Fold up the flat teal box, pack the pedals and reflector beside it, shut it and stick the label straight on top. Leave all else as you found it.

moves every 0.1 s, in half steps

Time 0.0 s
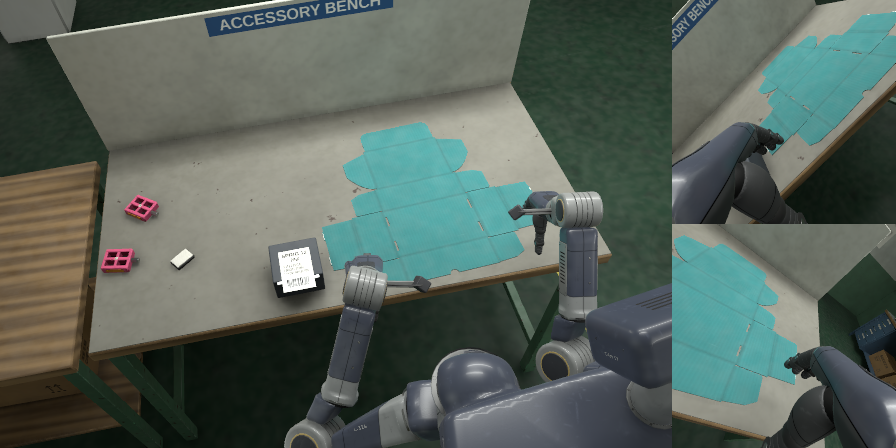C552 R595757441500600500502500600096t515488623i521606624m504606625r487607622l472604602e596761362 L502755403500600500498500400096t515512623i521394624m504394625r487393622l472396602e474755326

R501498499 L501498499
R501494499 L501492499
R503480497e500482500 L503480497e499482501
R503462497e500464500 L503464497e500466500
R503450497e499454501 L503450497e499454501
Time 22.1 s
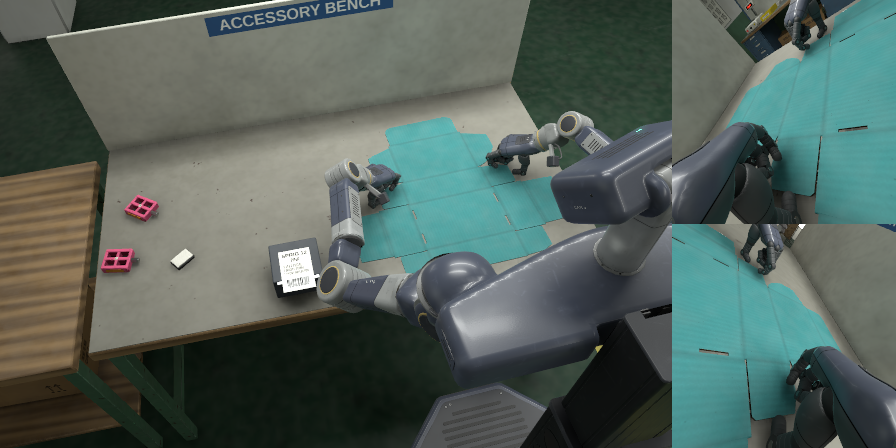C552 R598791518487599505407487535025t515519608i516573608m506544574r490540566l479539559e666742440 L515791499509599509431513429024t515481608i517427608m506457574r490460566l478461559e488746400

R487468494 L513468498t503497499
R483464492t504504499 L518466501t503496498e493484507
R477462490t504505498 L526462502t504495498
R465458487t504506497 L534458504t504494498
R455460487 L546458506t504494498
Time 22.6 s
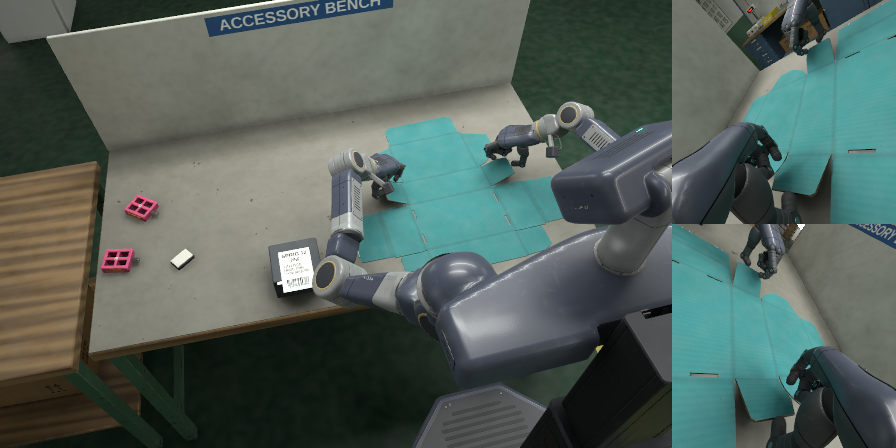C552 R595781517487599505407486535025t515518607i516573608m506544574r490540566l479539559e667739442 L518781499509599510431514429024t515481607i517427608m506457574r490460566l478461559e486743402

R446468486t505507498 L554466509t504494498
R441478484 L559478510
R440490483e480490517 L560490511
R440500483 L560500511t502499501
R443512483 L557512511500498500500
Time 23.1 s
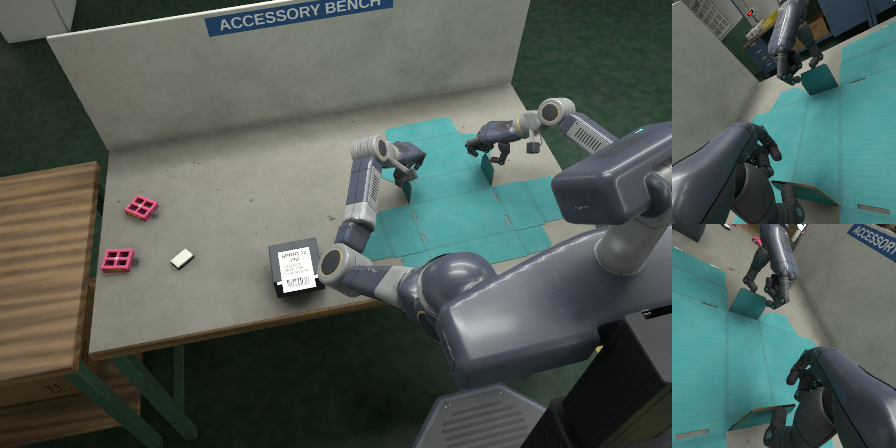C552 R580775513487599505407486535018t520525604i516573608m506544574r490540566l479539559e662736446 L533775502510599509430513429018t519475604i517427608m506457574r490460566l478461559e489741407

R447524487501504501500t500498502 L553522510500496500500t499502502e521504516
R456534489500510500500t499497502 L547536508500490500500t498503502e519508509
R463542490500516500500t498496502 L537544507501484501500t498504502
R474548493501520501500t498497501 L526550504503480500500t498503502
R486550495501522501500t498497501 L513548504501478499500
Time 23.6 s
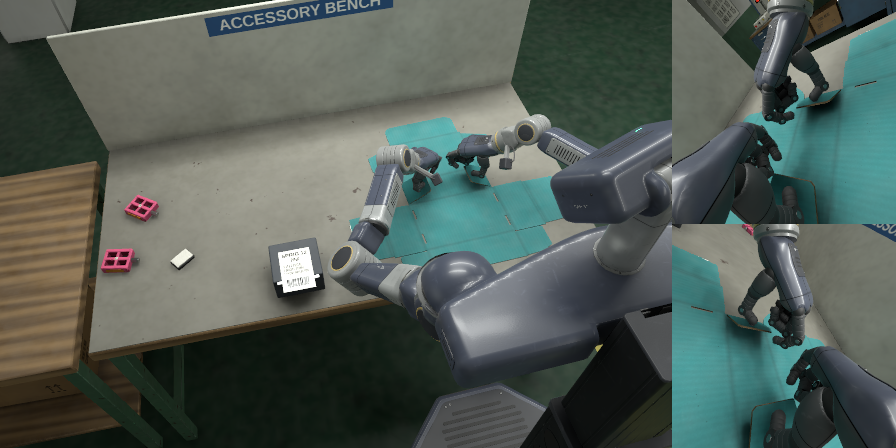C552 R569785511487599506412486544021t518522606i516573608m506544574r490540566l479539559e656740446 L544785505508599511439513422021t518478606i517427608m506457574r490460566l478461559e494744409

R496532499t498498501 L506532500500486500500t498502501
R499510499500504500500t498498500
hold
hold
hold
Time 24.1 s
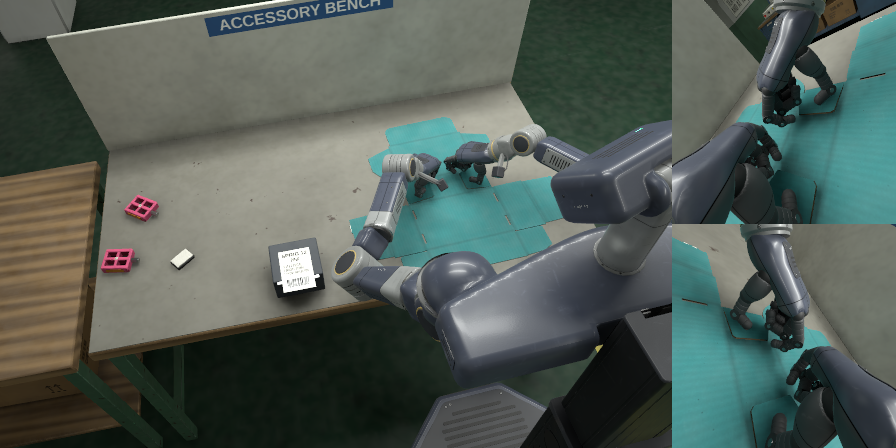C552 R568790511488599506414486550023t516520607i516573608m506544574r490540566l479539559e656742445 L544790506508599511444513418022t516480607i517427608m506457574r490460566l478461559e495746408

Lt500500499
R503498500
hold
L500500500
Rt500501500
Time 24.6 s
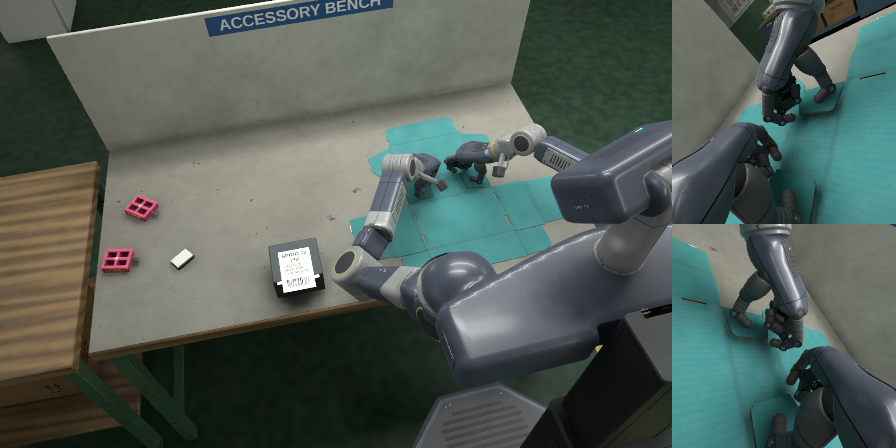C552 R569789512488599507414486550023t516520606i516573608m506544574r490540566l479539559e656742445 L544790506507599511444513418022t516480606i517427608m506457574r490460566l478461559e495746408

hold
L500498497t500499500
R504474498501496499500e505484510 L497474497500504500500
R510428501501486499500e511464518 L490428496500514500500t501499500
R521404500500480500500t501500500e515458519 L481402491501520499500
